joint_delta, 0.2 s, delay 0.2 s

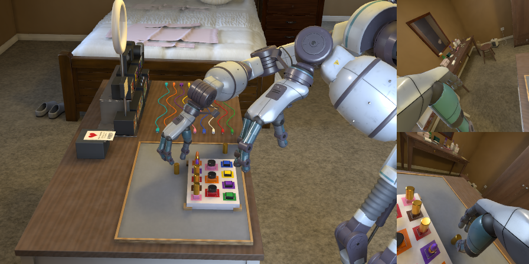R joints 59 58 -46 102 47 -58 31, 740 -351 80, 0 0 -100, 99 13 0, 31, tips 21 33 153, 34 84 155, 9 83 154. L joints 97 48 -52 109 51 -105 63, 749 258 432, 0 0 -100, -94 -34 0, 119, tips 22 14 152, 30 -130 154, 6 -130 154. Torso joints 487. Camera 1245 1068 962, -34 -82 -46, -93 38 2

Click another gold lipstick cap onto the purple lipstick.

R419445630502471444439501t500500500i500500500m500500500 L501500500500500499500500
